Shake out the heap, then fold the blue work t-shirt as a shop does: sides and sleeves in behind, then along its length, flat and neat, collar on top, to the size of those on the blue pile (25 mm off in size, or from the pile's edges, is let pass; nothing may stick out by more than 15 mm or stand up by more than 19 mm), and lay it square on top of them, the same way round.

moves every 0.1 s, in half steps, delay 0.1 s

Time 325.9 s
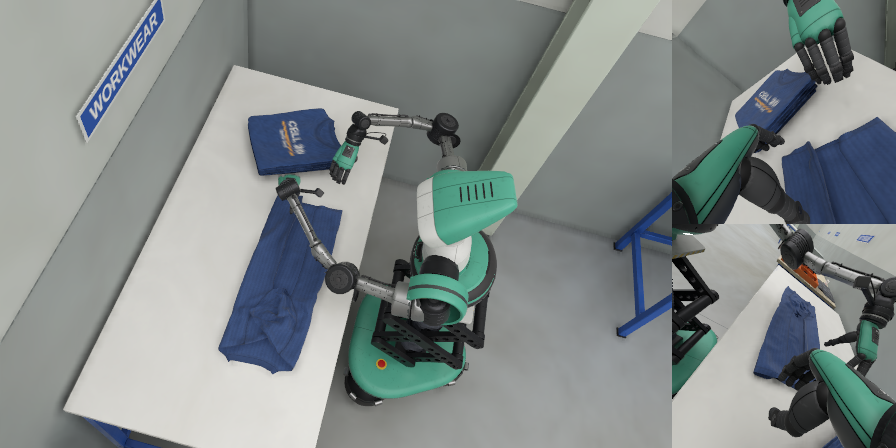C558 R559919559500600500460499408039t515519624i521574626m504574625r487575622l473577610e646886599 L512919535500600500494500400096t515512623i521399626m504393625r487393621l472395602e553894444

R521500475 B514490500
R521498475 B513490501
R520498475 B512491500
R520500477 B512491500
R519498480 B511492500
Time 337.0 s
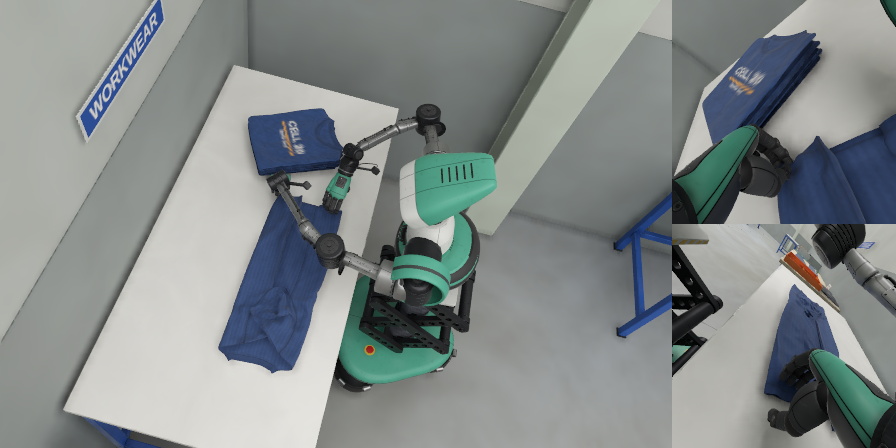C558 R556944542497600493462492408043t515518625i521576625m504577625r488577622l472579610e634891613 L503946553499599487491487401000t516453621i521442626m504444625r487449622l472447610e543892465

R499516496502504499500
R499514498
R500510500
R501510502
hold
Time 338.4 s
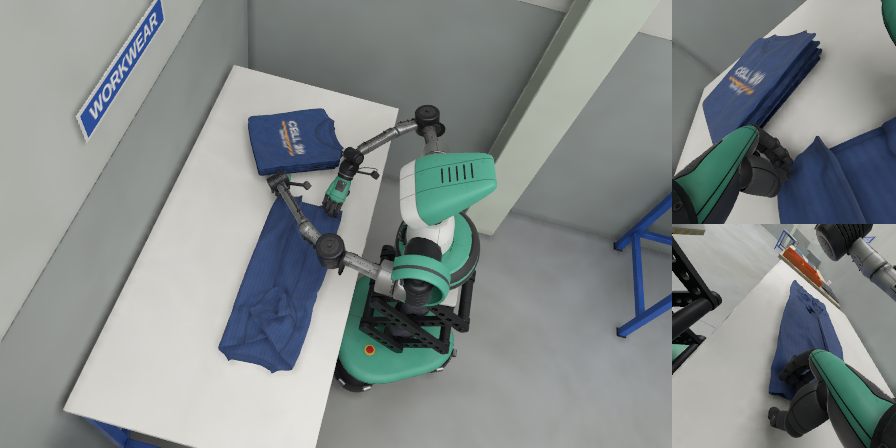C558 R556948541497600493460493409039t516521624i521575625m504576625r488572622l472574610e634892613 L503946553499599487491487401000t516453621i521442626m504444625r487449622l472447610e543892465

R496504495t499496501i501500500m500500501
R499504496498500501500t499492503i500498501m500497501r500497500l500497500
R499504496t499491503m500497501r500497500l500496500
R497504497498500501500t500500501i500497501r500495500l500495500
R497504497496500501500t500502500i500496500m500496500l501496500
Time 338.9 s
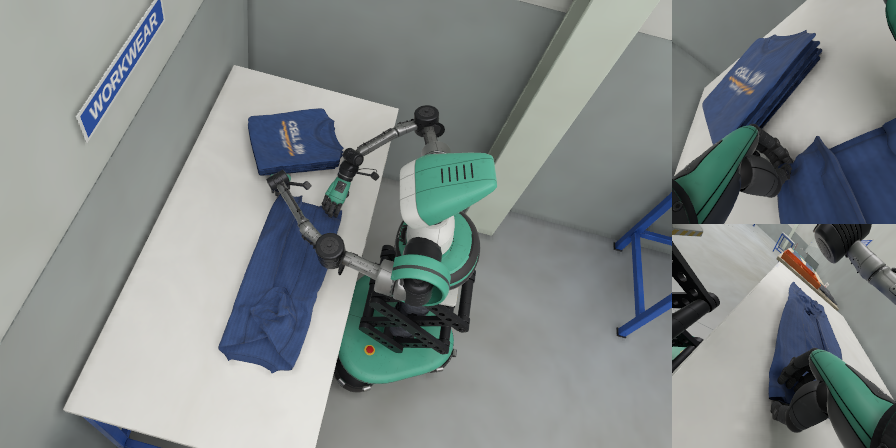C558 R555948539496600492460491409026t515527624i521568625m504570625r488569622l472571610e633893613 L503946553499599487491487401000t516453621i521442626m504444625r487449622l472447610e543892465

R497506497m500496501
R497506497t500504499m500500501r500497500l500497500
Rt501515496i500493498m500498499r500496500l500496500
Rt502524492i500488496m500496498
Rt502518494i500490497r500497500
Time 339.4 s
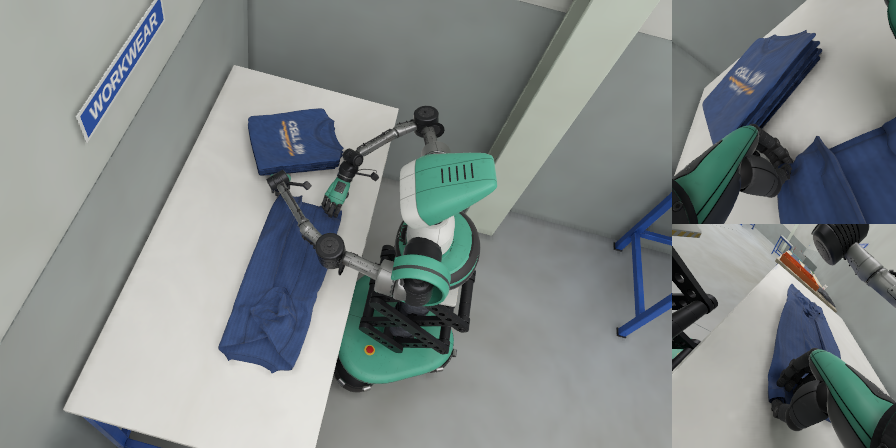C558 R555948538495599490460489409016t515533623i521562625m504565625r488563622l472565610e633894613 L503946553499599487491487401000t516453621i521442626m504444625r487449622l472447610e543892465

Rt501507498i500495499m500498500l500498500
Rt500500501i499498500m500500501r500498500
Rt500497501i499499500l500498500
Rt500496502r500498500l500498500
Rt500495502i500500501r500498500
Rt500495502i500501501m500501501
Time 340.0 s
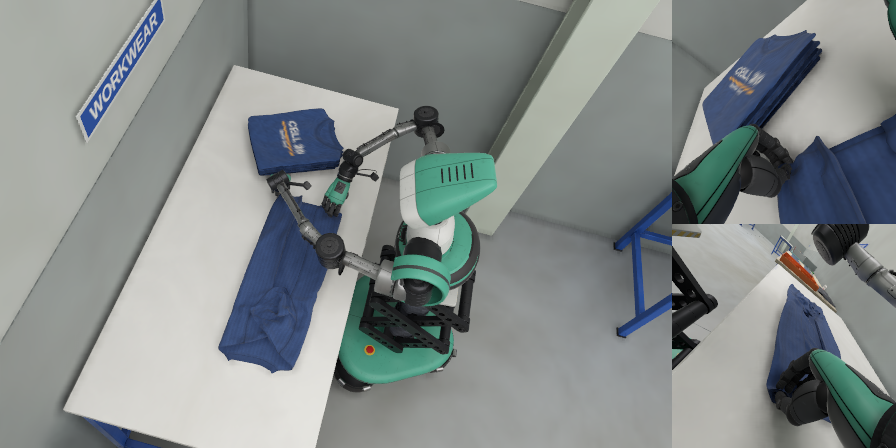C558 R555948538495599490460489409004t515541621i520558624m504562624r488559622l472561610e633894613 L503946553499599487491487401000t516453621i521442626m504444625r487449622l472447610e543892465

Rt500496501l500499500
R501504502499500498500t500497501r500499500
Rl500499500
Rt500498501i501502501
R498504501500500500500
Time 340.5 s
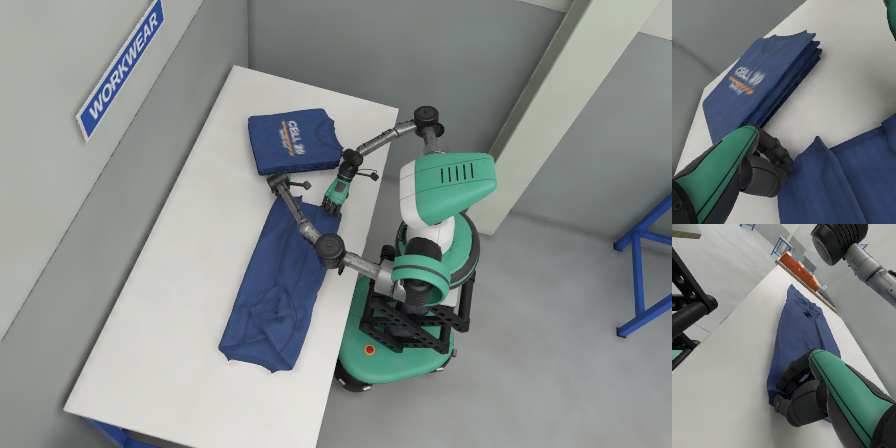C558 R555948538495599489460488409009t515536624i521558625m504563624r488557622l472559610e633894613 L503946553499599487491487401000t516453621i521442626m504444625r487449622l472447610e543892465

R500504500496500501500t501507498i500497499m500498500r500499500
R499504498490500503500t502517493i499491497m500495499l500499500
R499504498489500504500t503527488i499486495m500493498
R497502497489500505500
R497502499493500504500r500499500
R497502499496500501500t503522489i499486494m501495498r500498500l500498500
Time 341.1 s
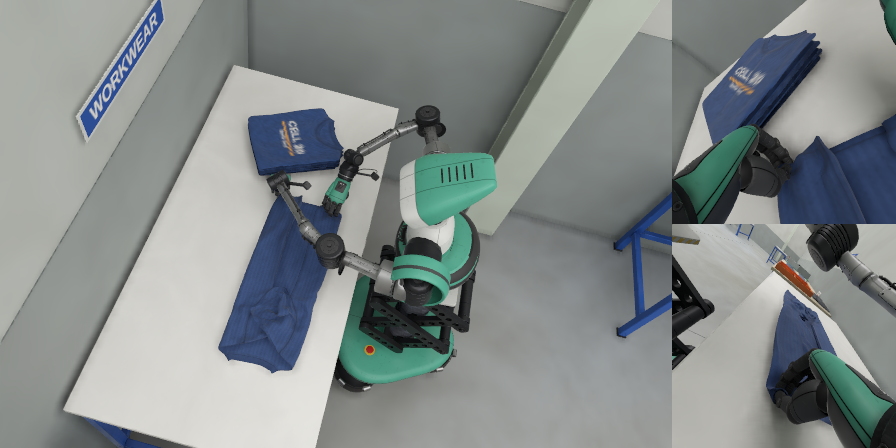C558 R555948537492598483461481410000t516543622i521557625m504559623r488556622l472558610e635893613 L503946553499599487491487401000t516453621i521442626m504444625r487449622l472447610e543892465

Ri499485494
R500502500t503522489m500494499
hold
Ri500484494r500499500l500499500
Rt503523489
Rm501494498r500498500
Ri500483494l500499500
R498500501t503524488i500483493 L499504498
R499490496502498499500 L498494494500500500500
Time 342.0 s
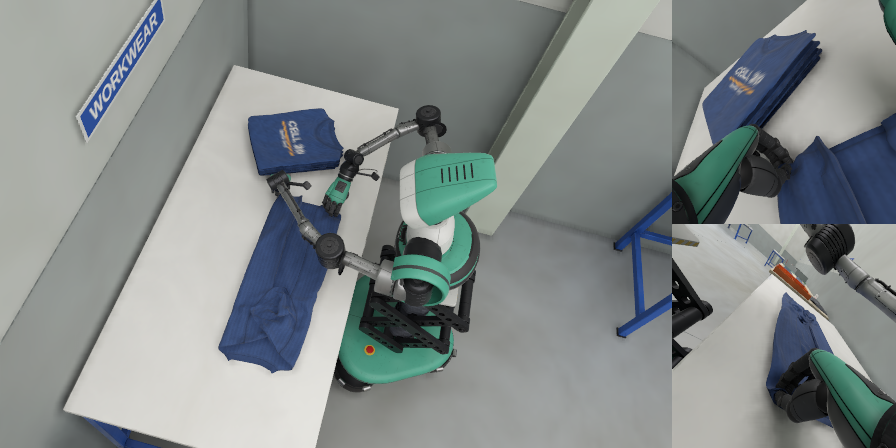C558 R555948537492598481461479410000t515543622i520557625m504557624r488553622l472555610e635893613 L503946553499599487491487401000t516453621i521442626m504444625r487449622l472447610e543892465

R498482492504498499500l501499500 L497484490503500501500
R498476488506498498500m500494497 L497474490506500500500
R498472486505498496500 L496470489506500500500m500508496
R496470480505498496500 L494468481506500498500
R494468475506498498500i499483493 L492470475504502499500
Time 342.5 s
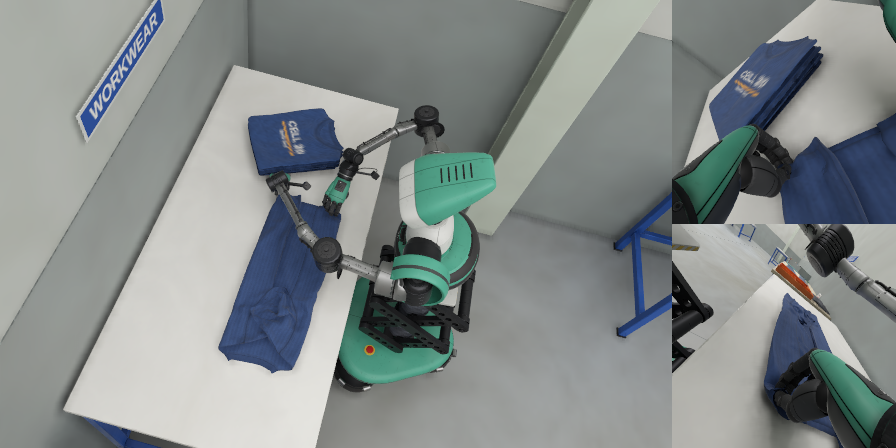C558 R554944535493598484462483409000t516543622i520556625m504556624r488552622l473554610e633893613 L503942551499599490491490401000t516453621i521442626m504444625r487449622l472447610e541892460

R493470471506498498500 L491470469504502499500
R495468470506498498500 L492468469504502501500
R495468470505498496500 L492468469506502500500e486488460
R496472474506498498500e462504493 L494472473
R497484484 L495484483
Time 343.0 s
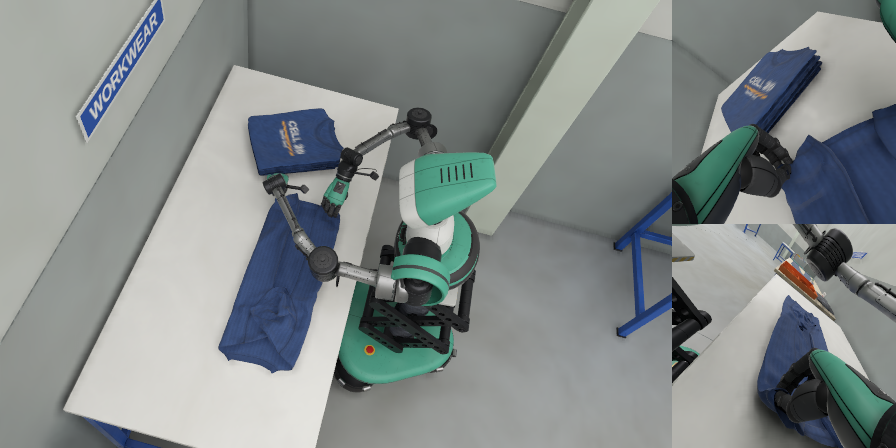C558 R553936529496599489463488408000t514543622i518557625m504556624r488552622l473554610e625896612 L501934545499600494489494401000t515453621i521442626m504444625r487449622l472447610e538890451

R498494494502500499500
hold
hold
hold
hold
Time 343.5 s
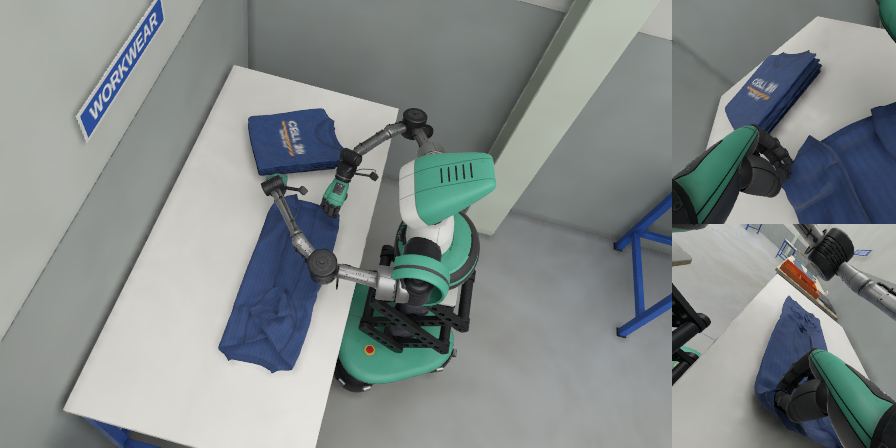C558 R552934527496599491464490407000t514543622i518557625m504556624r488552622l473554610e622896611 L500932543499600495489494401000t515453621i521442626m504444625r487449622l472447610e537889449

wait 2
R497486484502498499500 L495484485502500499500
R494470466504498499500 L490470468504500499500
R492460454504498499500 L486460454
R492462454504498499500 L488462454504502499500
R493462456506498498500 L488462455504502499500
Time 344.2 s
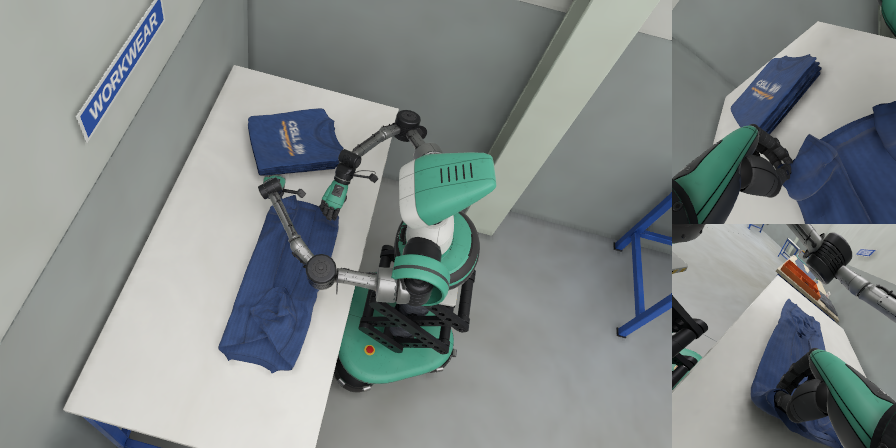C558 R551928521497600493465492407000t514543622i518557625m504556624r488552622l473554610e615898609 L498927536499600496489496401000t515453621i521442626m504444625r487449622l472447610e536888444

R493462458506498498500 L488462460504502501500
R493462456504496499500 L487462458504502501500
R493464456504496499500 L488464455
R492466454504498499500 L488466455
R492468454 L488468455e501484468
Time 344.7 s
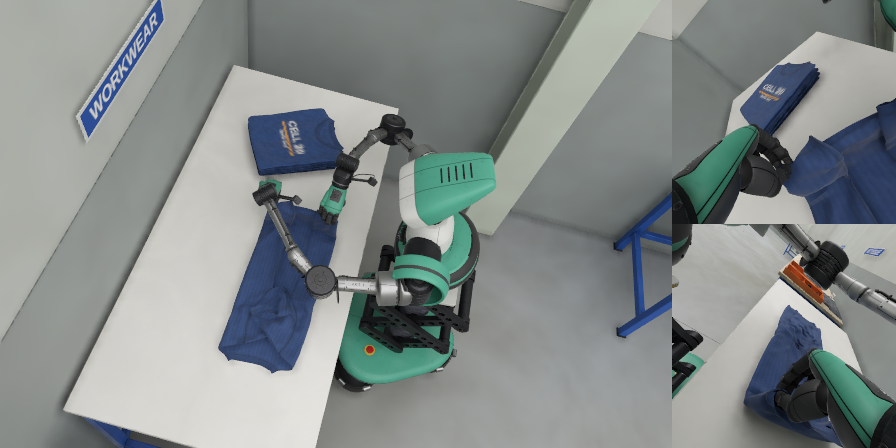C558 R549919510499600497467497406000t514543622i518557625m504556624r488552622l473554610e600898603 L495918526499600500487500401000t515453621i521442626m504444625r487449622l472447610e535886434

R490470455502500499500 L488468455e499480471
R490470455 L488470454499502498500
R490470455502498499500 L488472454
R492472454e456478466 L488472454
R492472454 L488470454
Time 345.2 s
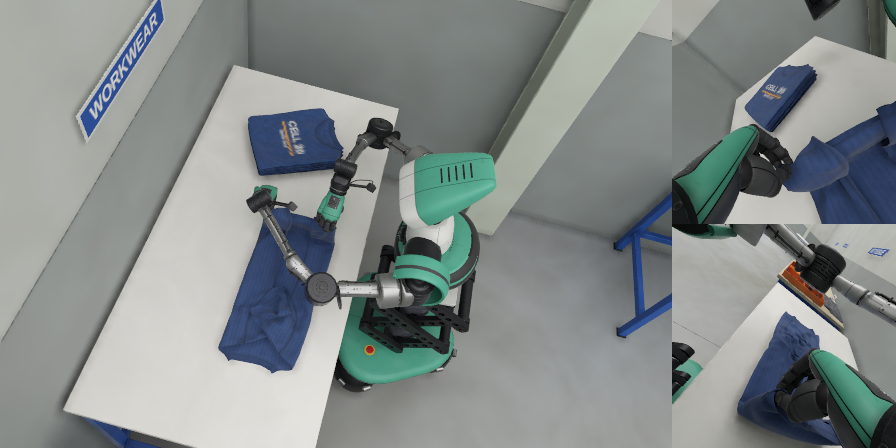C558 R546912499500600499468498405000t514543622i518557625m504556624r488552622l473554610e587896595 L492910515500600500486500401000t515453621i521442626m504444625r487449622l472447610e535883427

R492470454502500499500 L488470454
R490472455 L488470455500502500500
R491474459502498499500 L489474457
R494482473 L493482471
hold
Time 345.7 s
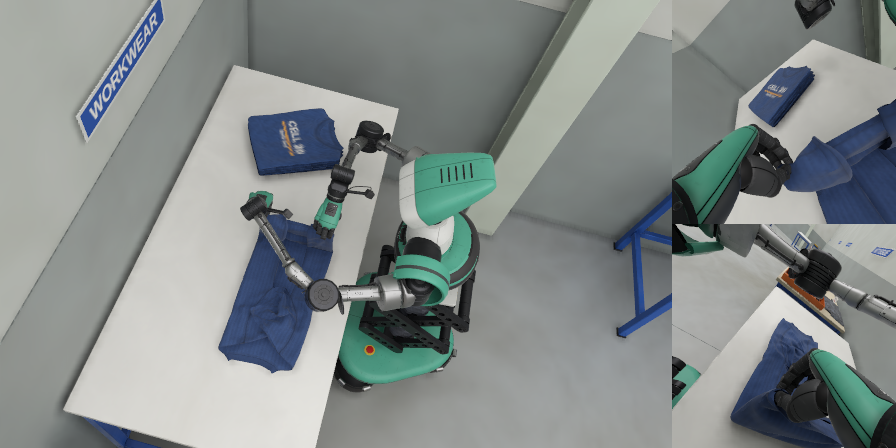C558 R544905488500600500469500405000t514543622i518557625m504556624r488552622l473554610e577890585 L489904503500600500485500401000t515453621i521442626m504444625r487449622l472447610e536881421

hold
hold
hold
hold
hold
